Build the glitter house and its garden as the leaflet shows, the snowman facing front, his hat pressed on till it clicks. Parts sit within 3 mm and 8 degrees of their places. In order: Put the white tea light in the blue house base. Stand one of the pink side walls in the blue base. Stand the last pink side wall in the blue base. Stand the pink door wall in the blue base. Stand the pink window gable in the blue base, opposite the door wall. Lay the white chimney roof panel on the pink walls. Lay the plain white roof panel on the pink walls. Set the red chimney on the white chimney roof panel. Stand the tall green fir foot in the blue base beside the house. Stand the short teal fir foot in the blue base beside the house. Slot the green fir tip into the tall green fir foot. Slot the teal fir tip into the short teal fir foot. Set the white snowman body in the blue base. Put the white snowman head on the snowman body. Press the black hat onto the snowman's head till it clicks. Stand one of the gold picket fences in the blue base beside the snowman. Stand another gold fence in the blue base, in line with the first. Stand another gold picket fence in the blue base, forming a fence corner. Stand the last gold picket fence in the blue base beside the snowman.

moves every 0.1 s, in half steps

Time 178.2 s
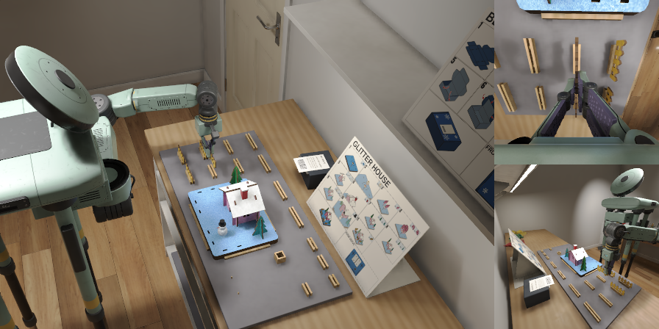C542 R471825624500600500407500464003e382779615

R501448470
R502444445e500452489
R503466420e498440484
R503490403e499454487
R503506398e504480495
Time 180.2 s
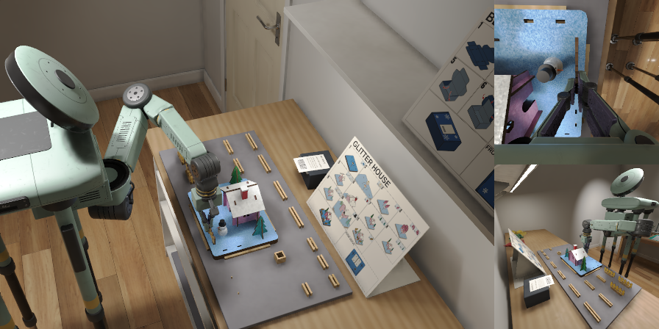C542 R474834543500600500407500464003e418767614

R500500500501500498500
hold
hold
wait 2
R499502502500502500500
R499504502
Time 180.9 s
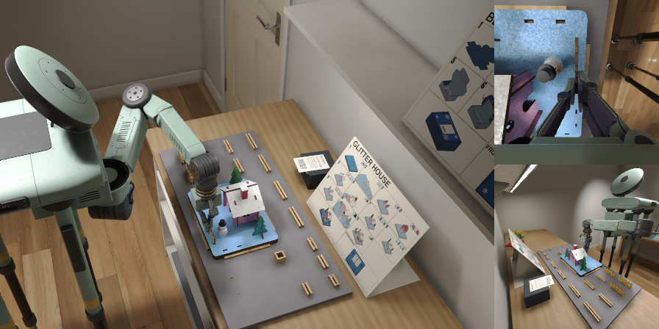C542 R474834543501600500407501465003e417767614

R500504500
R501504498
hold
R498502499
R496502499
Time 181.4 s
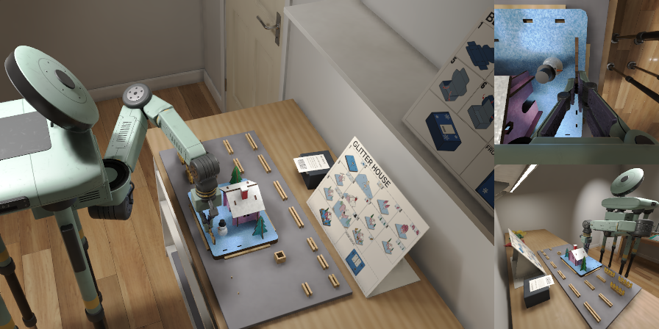C542 R474834543501600500406501465003e417767614

hold
R500504500
R502508501
R502510501
R502512501
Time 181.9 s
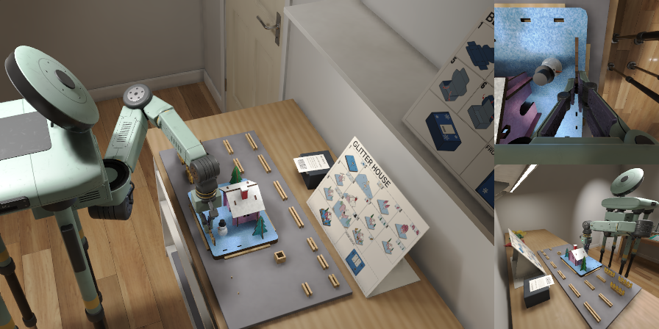C542 R474836543501600500406501465003e418768614

hold
R500502500
hold
hold
R500502500500500500510
R500502500500500500508
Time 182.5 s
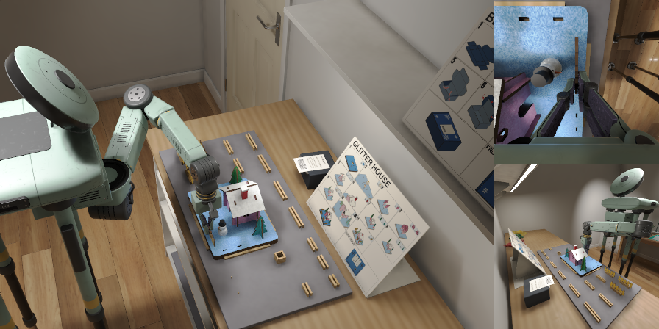C542 R474837543501600500406501465008e418768614

hold
hold
hold
hold
R500482500
R499466502
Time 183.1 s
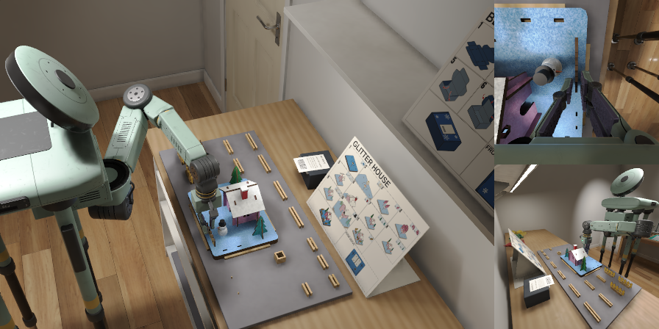C542 R474834543501600500406501465014e418767614

R498460510
R493462523500500500510
R484474552
R475492581
R472500596
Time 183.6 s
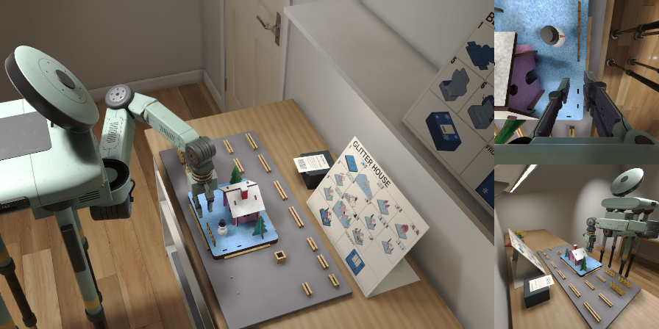C542 R470828556501600500406501465024e403769615

R472500596
R470500600
R471500598501498503500
R470500600
R472500596
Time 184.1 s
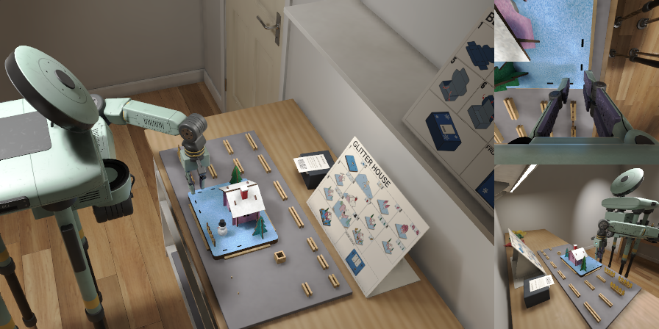C542 R462828583500600499407500464024e379778614

R471502598
R473502599
R472500594e455480476
R475502587e464470477
R483510562
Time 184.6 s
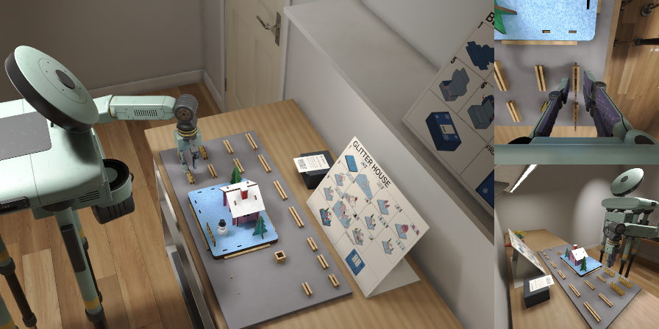C542 R454828608500600500407500464024e365778608

R492520531
R498516512
hold
R501500498
hold
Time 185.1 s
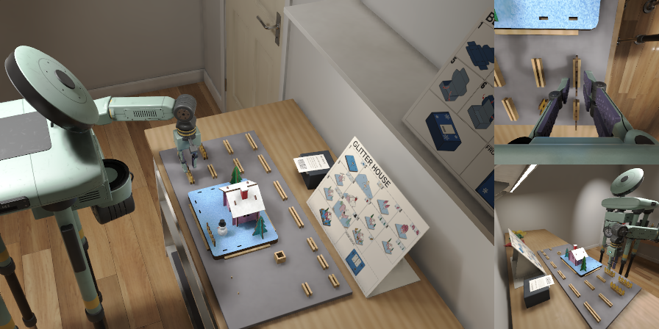C542 R454831610500600500407500464024e364780608

hold
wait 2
R500512500
R500524500
R500530500
R500530500
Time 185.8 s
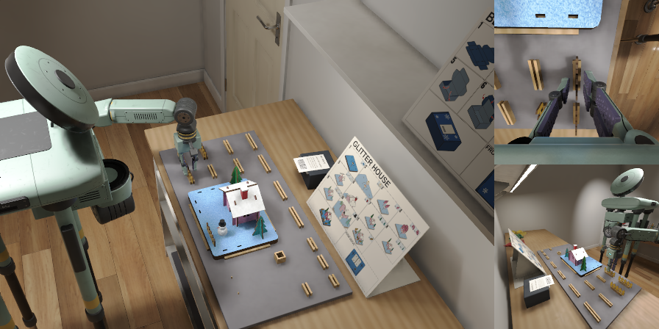C542 R454835610500600500407500464024e364782608

R500526500
R500520500500500500476
R500510500
R500504500
hold
